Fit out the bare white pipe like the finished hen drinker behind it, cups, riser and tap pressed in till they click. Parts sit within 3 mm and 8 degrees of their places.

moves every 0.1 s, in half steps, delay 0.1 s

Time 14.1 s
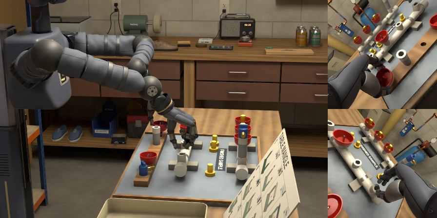C518 R512654657500600500597500526012t515532625i524559626m506560626r490540567l479539560e417577633 L497659735500600500409500542050t515486624i524421625m506421625r490460564l479461558e477606827

Rt500502500i500499500m500498500 L582438480r500500497l501499498
Rt500504499i500498499m500498499 L587440480l501499498e502468473
Rt501509498i499497499m500497499r500500498l500500498 L582446480r500500497l501499498e500468467
Rt500501500i500501500m501500500r500500501l500500501 L564466485m500508499r500500497l500500498
Rm500501501r500500501l500500501 L540494491
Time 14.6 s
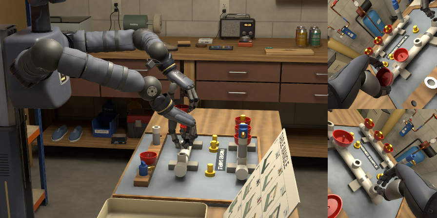C518 R512655657500600500597500526000t516540623i523555625m506556625r490540565l479539558e416578633 L520644730500600501409499542049t516486624i524422625m506422625r490460560l479460554e477599819

Rm500502501r500500501 L519502497t500485498r500499497l500500498
hold
hold
Lr500499499l500499499
L500502500
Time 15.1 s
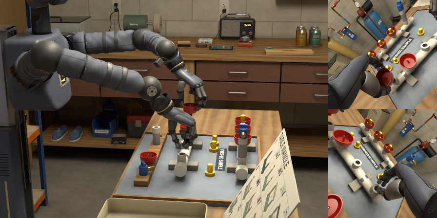C518 R512654658500600500597500526006t515537624i524557625m506558626r490540566l478539560e416578633 L522644729500600500409500542049t515486624i523422625m506422625r490459557l479460552e477599818

R500506500 L499512498499500498500
R500512500 L499524498501500497500r499499499l500499499
R500514500 L499530498502500496500
R499514498 L499528498502500496500
R499512498 L498526501
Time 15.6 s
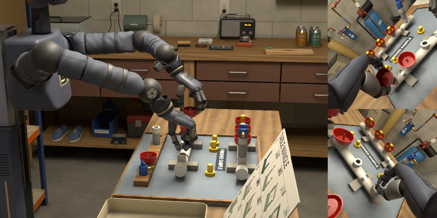C518 R512656657500600500597500526006t515537624i524557625m506558626r490540566l478539560e417579633 L522649729502600501409502542049t515486624i524422625m506422625r490458556l478458551e477602817

R499508498 L498524501
L501522502
L500520500
L500514500
hold
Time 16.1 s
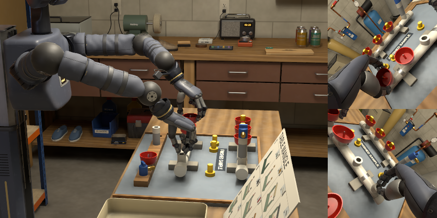C518 R512658657500600500597500526006t515537624i524557625m506558626r490540566l478539560e417579633 L522655729503600501409502542049t515486624i524422625m506422625r490458556l478458551e477605817

hold
Lt500489499i500505500m500506499r500499500
Lt500496500i500502500m500502500
Lt500501500i500499500m500499500r500501500
Lt500502500i500498500m500498500r500501500
Lt500503500i500497500m500497500
Lt500504500i500496500m500496500
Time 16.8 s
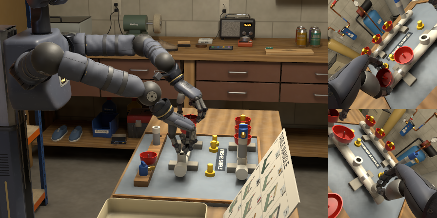C518 R512658657500600500597500526006t515537624i524557625m506558626r490540566l478539560e417579633 L522655729503600501409502542055t515489624i524419625m507419626r490458556l478458551e477605817

Li500496500m500496500r500500503l500502504
Lt500502500r500501503l500501503
L498496501r500501507l501502506
L499478503499500503500
L499462503496500505500t500495500i500504500m500505500r500501506l501501505
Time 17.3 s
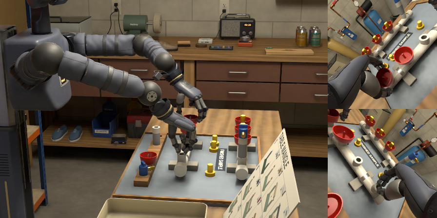C518 R512658657500600500597500526006t515537624i524557625m506558626r490540566l478539560e417579633 L522654729502600501409501542061t515492624i524416625m507416626r490459562l479461556e477604818

L499468503t500489500i500505500
L498486501t500494500i500505500m500505500
L500494500t500496500i500505500m500506500l500500501
L502496499t500497500i500505500m500505500
L500500500i500502500m500502499
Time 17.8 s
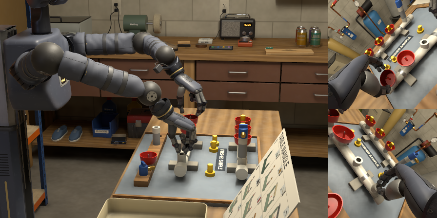C518 R512658657500600500597500526006t515537624i524557625m506558626r490540566l478539560e417579633 L522649729500600500409501542044t515483624i524424625m506424626r490460566l479461560e477603818

R499500503 L500504500t501487498i499506499m500505498r500499498l500500498e501496497
R499506503 L500508500t500498500i500502500m500502500r500499500l501500500e501498497
R500512500 L500508500t500490498i499507499m500507499r500500499l500500499e501502497
R499514498 L498512501t499505501i500499501m500499501r500500501l500500501e500502500
R499514498 L500514500i500498500e500504500
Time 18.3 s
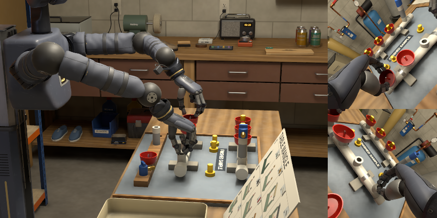C518 R512659657501600500597499526006t515536624i524557625m506557625r490540566l478539560e418580633 L522651729501600500409501542030t515474623i523429625m506429624r490460565l478461559e477603818

L502520499m500496501r500500501
L502528499501500502500t500505500
L501538502t500505500
L501544502t500506501i501498501m500497501
L501546502i501497501
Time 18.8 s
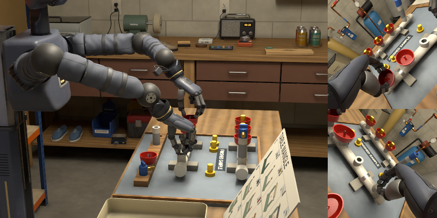C518 R512659657502600500597498526006t515536624i524557625m506557625r490540566l478539560e418580633 L522652729502600499409502542035t515477623i523427625m506427624r490460566l478461559e477604818

Lt501507502
Lt501508502m500496501
R503514498i500501501m501500500 Lt501509502i501497501
R503512498 L503538501
R503492498 L503508501t501510502m500496502
R503472498 L505474497t501503502i501502501m500501502
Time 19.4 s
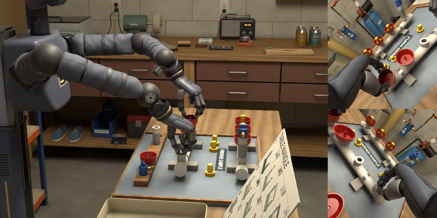C518 R512658657501600500597500526006t515536624i524558626m507557625r490540566l478539560e417580633 L522651729500600500409500542044t515484625i524425626m506425626r490460566l478461559e477604818

R503472498m499500500 L515456486t500495500i500505500m500504500
R498484501i500500499 L525458472t500491499i499507499m500507499
Ri500499499 L538492459t500495499i499503499m500503499
L552524448t500487497i499506499m500506498r500500499l501500499
L559542443t500497500i500502500m500503500r500500501l501500500
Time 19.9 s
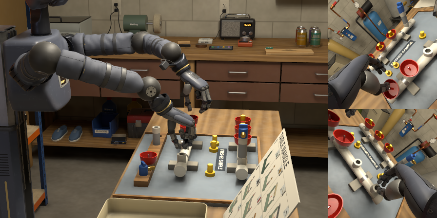C518 R512654657500600500597500526006t515536624i524557625m506557625r490540566l478539560e416579633 L530647721500600500409500542028t516475624i523432625m506431625r490460566l478461559e477603806

L557546444t500493499i500503500m500504499r500500499
L549550450t501486496i500507498m499508498r500500497l500500498
L540552458t500502501i500499501m500499501r500500501l500500501
L524548475r500500501l500500501
L512540490
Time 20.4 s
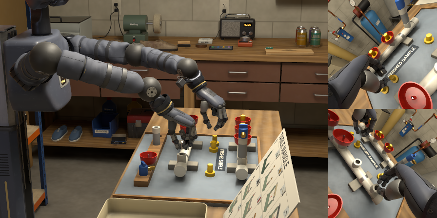C518 R512655657500600500597500526006t515536624i524557625m506557625r490540566l478539560e416579633 L541660709499600500409499543019t516469624i523435625m506435625r490460566l479461559e470610783

L504522500
L500506500
hold
hold
L500516500
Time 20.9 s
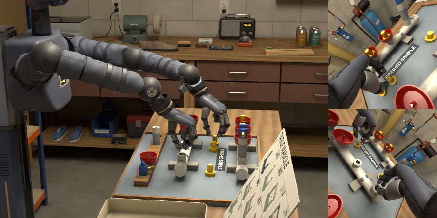C518 R512655657500600500597500526006t515536624i524557625m506557625r490540566l478539560e416579633 L542663709500600500409500542025t515473625i523433626m506433626r490460566l479461560e470612783

L500532500
L498538501
L498532501t500494500i500506500m500505500
L500522500t500493500i500507500m500506500
L500514500i500507500m500506500
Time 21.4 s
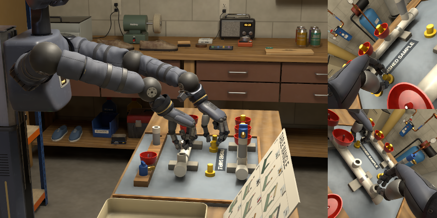C518 R512655657500600500597500526006t515536624i524557625m506557625r490540566l478539560e416579633 L542671709500600500409500542017t515469625i523437626m506437626r490460566l479461560e469616782

Lt500494499i500507499m500506499
L501502502t500499499i500507499m500506499
Lt500497499i500503499m500502499
L500498500t501492498i499503499m500502499r500500499l500500499
L498478501t501486496i499503498m500503498r500500497l500500497e506482506
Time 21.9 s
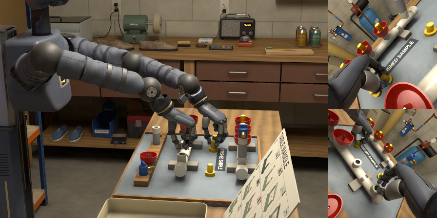C518 R512655657500600500597500526006t515536624i524557625m506557625r490540566l478539560e416579633 L542671709500600500409500542011t515467625i524442626m506441625r490460566l479461559e469616781

L498454501t501486496i499505498l501500497
L501432502i499506498m499505498r500500497
L497422499i499507498r500500497l501499497
L484416498m499506498
L469418496r500500497
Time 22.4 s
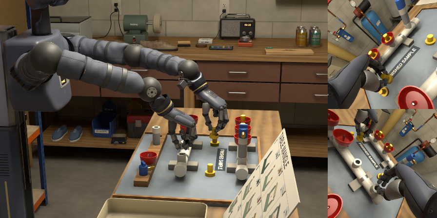C518 R512655657500600500597500526006t515536624i524557625m506557625r490540566l478539560e416579633 L540652709500600500409500542009t515465624i524442626m506441625r490460561l479460555e471607784

L450430496r500500497l500500498e513454539
L430446495
L419462495
L420474494r500499498l500499498
L442494495
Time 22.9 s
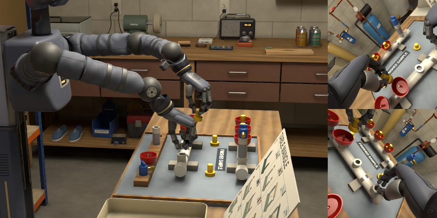C518 R512655657500600500597500526006t515536624i524557625m506557625r490540566l478539560e416579633 L523641707501600500409501542009t515465624i524442626m506441625r490460558l479460553e474598795

L467512497
L487514499t502489497r499499499l500499499
L497506499
hold
Lr500498499
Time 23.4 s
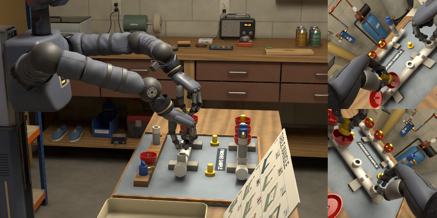C518 R512655657500600500597500526006t515536624i524557625m506557625r490540566l478539560e416579633 L519642707500600500409500542009t515465624i524442626m506441625r490459556l478458551e474598796

L498502501
L498510501498500497500
L496518500496500493500
L496520500
L498520501
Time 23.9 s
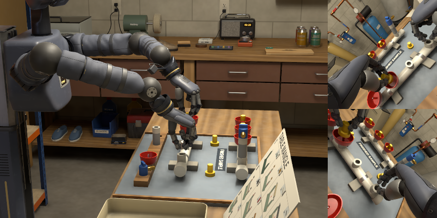C518 R512655657500600500597500526006t515536624i524557625m506557625r490540566l478539560e416579633 L519646707503600498409504542009t515465624i524442626m506441625r490457556l478458551e475600797

L500522500
L500526500
L500524500
L498520501e500502500
L498512501
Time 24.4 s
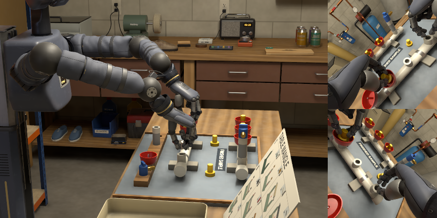C518 R512655657500600500597500526006t515536624i524557625m506557625r490540566l478539560e416580633 L518652707503600498409504542009t515465624i524442626m506441625r490457556l478458551e475603797

hold
hold
hold
Lt501491497i499506498m500503498
L500502500t500497499i499502499m500501499
Lt500501500i500499500m500499500
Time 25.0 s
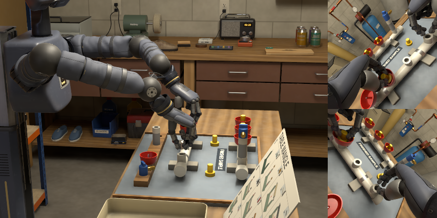C518 R512655657500600500597500526006t515536624i524557625m506557625r490540566l478539560e416580633 L518652707503600498409504542009t515466624i524442626m506441625r490457556l478458551e475603797

L500498500t500502500i500497500m500498500
L500496500t500503500i500496500m500497500
L500492500t500504500i500496500m500496500
L500478500t500505500i500494500m500495500r500502504l500502504
L502462503i500496500r500501504l500501503
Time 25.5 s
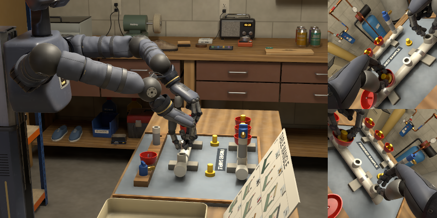C518 R512655657500600500597500526006t515536624i524557625m506557625r490540566l478539560e416580633 L519651707503600498409504542018t515470624i524437626m506437625r490457556l478458551e475602797

L518460513t500503500i500497500m501497500r500502507l501502506
L534474523501500502500r500500504l500500503
L552504533r500500504l500500503
L561534539501500502500r500500502l500500502
L566550543501500502500r500500502
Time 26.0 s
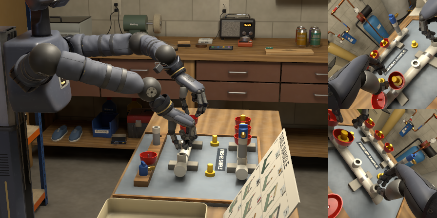C518 R512655657500600500597500526006t515536624i524557625m506557625r490540566l478539560e416580633 L528647713502600499409502542025t515473624i524433626m507433625r490459564l478460557e476602800

L565552542501500502500
L564548540501500502500r500501501l501500501e501524502
L557546537r500501501
L540542525
L520534513500500500500r500500501l500501501
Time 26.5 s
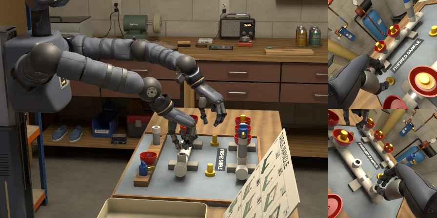C518 R512655657500600500597500526006t515536624i524557625m506557625r490540566l478539560e416580633 L544660723500600500410500543025t515473624i524433626m507433625r490460565l479460559e476610800

L505518504
L500506500
hold
hold
L498514501
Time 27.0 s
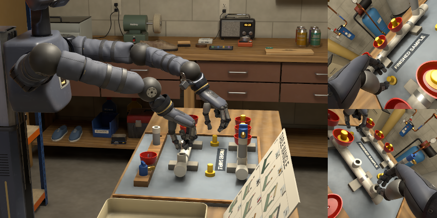C518 R512655657500600500597500526006t515536624i524557625m506557625r490540566l478539560e416580633 L544663723500600500410500543025t515473624i524433626m507433625r490460566l479461560e476611800

L498528501
L498536501
L500532500t500496500i500505500m500504500
L500524500t500495500i500506500m500505500
L500514500t500495500i500506500m500505500
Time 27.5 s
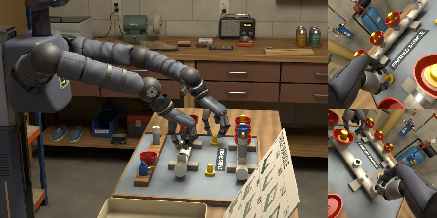C518 R512655657500600500597500526006t515536624i524557625m506557625r490540566l478539560e416580633 L544670723500600500410500543021t515472624i524436626m507435625r490460566l479461560e475615800

Lt500495500i499506500m500505500
Lt500496500i500506500m500505500
L500500500t500498500i500506500m500505500
L500496500t500497499i500502499m500501499
L500478500t501492497i499503498m500502498r500500498l500499499
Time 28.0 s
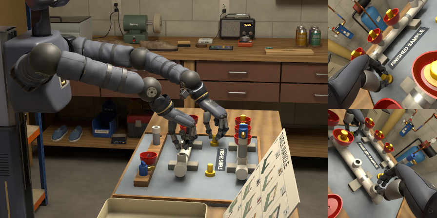C518 R512655657500600500597500526006t515536624i524557625m506557625r490540566l478539560e416580633 L544671723500600500410500543012t515468625i525443626m507441626r490460566l479461560e475616799

L498456501t502487496i498504498m499503498r500500497l501500497
L498434501t502487496m499505498
Re500502500 L497422502t501489497i499506498r500500497l501499497e502454503
L488414503i499507497r500500497l501500497e505450511
L474416507e505448526
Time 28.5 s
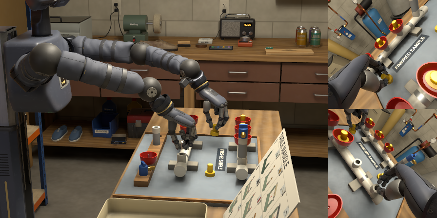C518 R512655657500600500597500526006t515536624i524557625m506557625r490540566l478539560e416580633 L543654723500600500410500543009t515466624i524442626m506441625r490460562l479460556e476606802

L452430514r500500497l500500498e506458543
L432446520e505466559
L421462522t502490497r500499497l500500498e503472560
L424474523
L445494514r500499498l500499498
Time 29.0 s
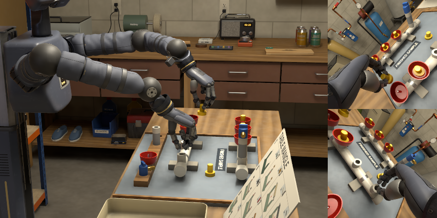C518 R512655657500600500597500526006t515536624i524557625m506557625r490540566l478539560e416580633 L528641728501600500409501543009t514466624i524443625m506441625r491459559l479460553e477597816

L468512506
L488514503r499499499
L497506502501500502500
Lt503490497r499499499l500499499
hold
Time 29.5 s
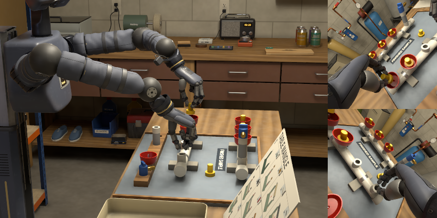C518 R512655657500600500597500526006t515536624i524557625m506557625r490540566l478539560e416580633 L522642729500600500409500542009t514466624i524443625m506441625r490458557l478459552e477598818

L499502498
L499510498500500496500
L496518498501500490500
L496520500
L497520499501500497500
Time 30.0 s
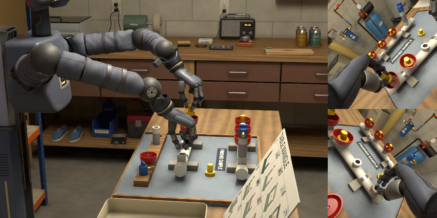C518 R512655657500600500597500526006t515536624i524557625m506557625r490540566l478539560e416580633 L522645729504600500410504543009t515466624i524442625m506441625r490458556l478458551e477599818

L500522500
L500526500
L500524500
L498520501
L498512501
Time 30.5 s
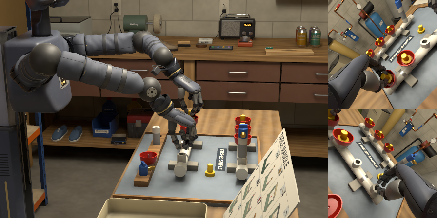C518 R512655657500600500597500526006t515536624i524557625m506557625r490540566l478539560e416580633 L522651729505600501410504542009t515466624i524442625m506441625r490458556l478458551e477603818

hold
hold
hold
R480502510500502500500t500491500i500509500m500509500 L500500500t501495499i499503499m500502499
R459504524500506500500t500483500i500517500m500517500 L500502500t500499500i500501500m500501500
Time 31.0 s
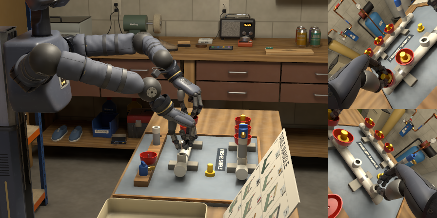C518 R511655658500600500597500525008t515535624i524558625m506559625r490540566l478539560e415579633 L522652729505600501410504542009t515466624i524442625m506441625r490458556l478458551e477603818

R432504539500510500500t500476500i500525500m500524500 L498500501t500502500i500498500m500498500
R414506548500514500500t500478500i500522500m500522500 L498498501t500503500i500497500m500497500
R409508554500516500500t500485500 L498496501t500504500i500496500m500496500
R414510551501516502500 L500492500t500504500i500494500m500495500r500501502l500501501
R439516534501514502500 L500478500r501503503l501503503e499480498
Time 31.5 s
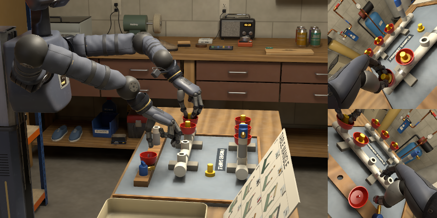C518 R492657669501600500599499515062t515508624i524586625m506586625r490540566l478539560e402573632 L522652729505600501410504542017t515470624i524439625m506437625r490458556l478458551e477603818

R465522520500510500500 L496462500t500503500i500496500m500497500r500501506l501502505
R487518509 L474456507499500503500t500509500i499490500m500491500r500501504
L447460517r500500503l500500502
L427470528499500506500r500500502l500500502
L419478529499500506500r500500502
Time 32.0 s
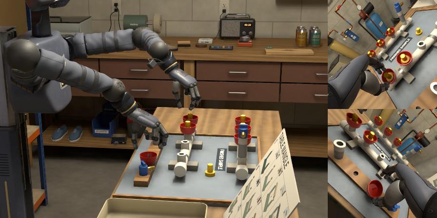C518 R485660673501600500600499509065t515506624i524586625m506587625r490540566l478539560e401576630 L512642732503600500410503542038t515479624i523426625m506427625r490460562l478461556e477597824

L430488524502500506500r500500502e496484527
L450494515r500500502l501500502
L477498508r500500502
L492500503r500500502
R500500500 Ll500500501
